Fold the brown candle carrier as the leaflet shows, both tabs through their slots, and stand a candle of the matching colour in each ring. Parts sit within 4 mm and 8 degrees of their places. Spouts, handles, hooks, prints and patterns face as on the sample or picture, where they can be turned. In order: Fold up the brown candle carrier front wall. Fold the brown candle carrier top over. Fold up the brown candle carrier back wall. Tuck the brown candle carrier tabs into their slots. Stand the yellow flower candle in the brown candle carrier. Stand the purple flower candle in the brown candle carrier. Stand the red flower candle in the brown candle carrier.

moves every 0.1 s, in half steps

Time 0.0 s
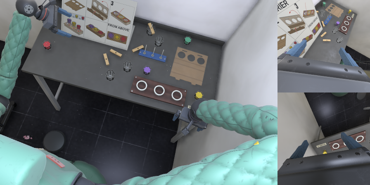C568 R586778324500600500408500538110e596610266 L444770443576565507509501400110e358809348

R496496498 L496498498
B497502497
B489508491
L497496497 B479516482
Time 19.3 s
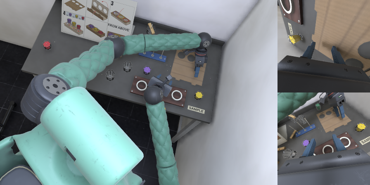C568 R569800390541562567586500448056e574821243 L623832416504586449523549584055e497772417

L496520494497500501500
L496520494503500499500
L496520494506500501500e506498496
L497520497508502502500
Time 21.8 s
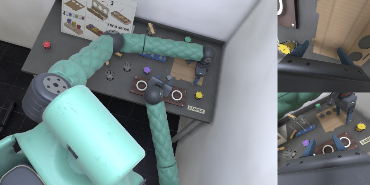C568 R569800390541561567586500448056e574820243 L621832411501599490525509596096e495768421

L497506488522502501500
L497512492513500501500
L500518496
L499520497
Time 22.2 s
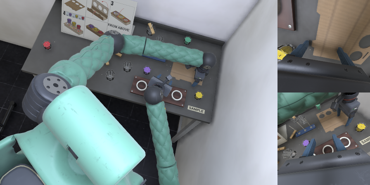C568 R569800390541562567586500448056e574820243 L621836410500600500525500597096e495768420

L499518497e514502493
L499518497
L499524497
L498526499497502503500
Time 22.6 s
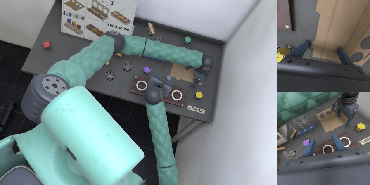C568 R569800390541561567586500448056e574820243 L621837410501600501525498597096e496768420

L500528500495502502497
L499530502
L501532503
L499532502495500502497
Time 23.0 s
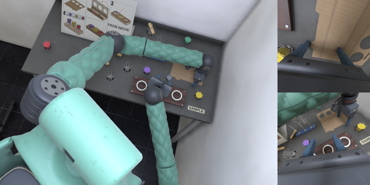C568 R569800390541561567586500448056e574820243 L621837410500600501525499597093e496768420

hold
L498532499495502502497
hold
L498532499495500502497
hold
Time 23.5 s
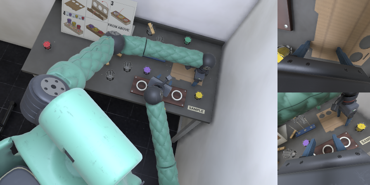C568 R569800390541561567586500448056e574820243 L621837411500600501525499597089e497768420

hold
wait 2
L497532497492500494500
L497532497489500486500
L495532497485500484500
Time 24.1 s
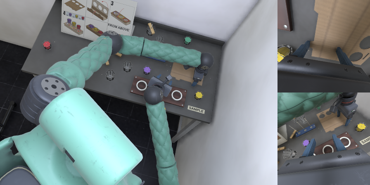C568 R569800390541561567586500448056e574820244 L621837411507600499525499597088e494769421

L495530497483500485500
L496528498479500493500
L496526498473500501500
L496524498471500506500
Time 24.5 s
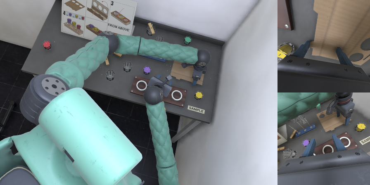C568 R569800390541561567586500448056e574820243 L621836411512599491525506597088e490771421

L496524498472500507500
L496524498472500507500
L496524498473500505497
L496524500475502506500
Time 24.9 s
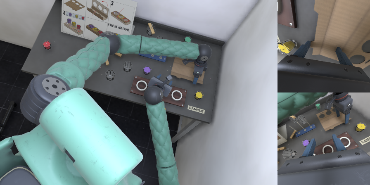C568 R569800390541561567586500448056e574820243 L622835411509598480525517595086e491771421

L496526500477502507500
L496526500478500505497
L496526500478500505500
L496528500480500504497
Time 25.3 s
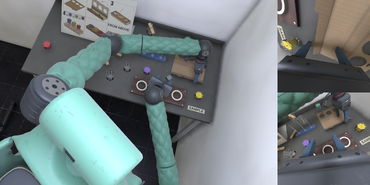C568 R569800390541561567586500448056e574820243 L622833412507595470524528593082e493771420

L496528500482500505500
L496528500485500504497
L496528500483500503500
L496528500483500503497
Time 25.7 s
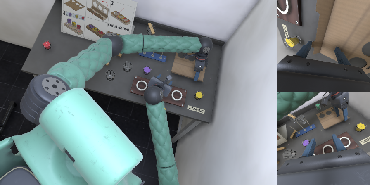C568 R569800390541561567586500448056e574820243 L622832413505592460524537590077e495771419

L496528500486500502500
L496530498488500501497
L496528498488500501500
L496528498488500501497
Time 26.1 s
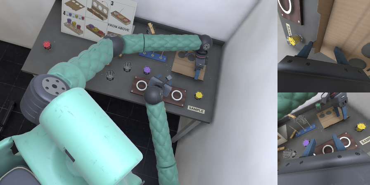C568 R569800390541561567586500448056e574820243 L622832414505589455523543587072e496771418

L496528498488500501500
L495528497490498502497
L495528497490498502500
L495526496490500502497
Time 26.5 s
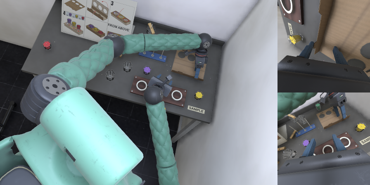C568 R569800390541561567586500448056e574820243 L623832415505587450522548585063e497771418

L495526496
L494524493495500502497
L495524496
L494522493497500501497
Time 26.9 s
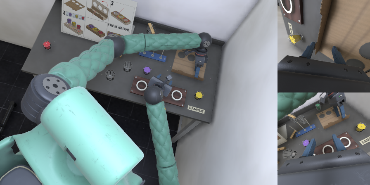C568 R569800390541562567586500448056e574821243 L623832416504586449522549584055e497771417

L494522493500500500500
L494520493504500500500
L496520494508500502500
L496520494510502502500
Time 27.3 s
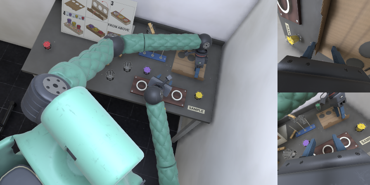C568 R569800390541561567586500448056e574821243 L623833416505589455523543587055e496771418

L495518496510502502500
L497516497505502503500
hold
hold
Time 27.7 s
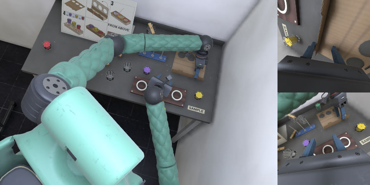C568 R569800390541561567586500448056e574821243 L623833416503591458523540589055e496771418

L497514497504500502500
L497512497511500501500e512496499
L500510496520502500500e509488504
L501506494528502502481e512486503
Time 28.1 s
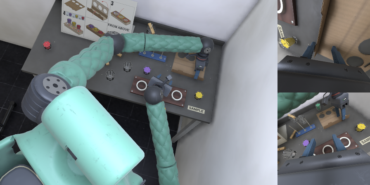C568 R569800390541562567586500448056e574820243 L623834415503595468524530592055e496769420

L502502492530502503500
L500500487527504504500
L498498481522504501500
L496498474520502500500
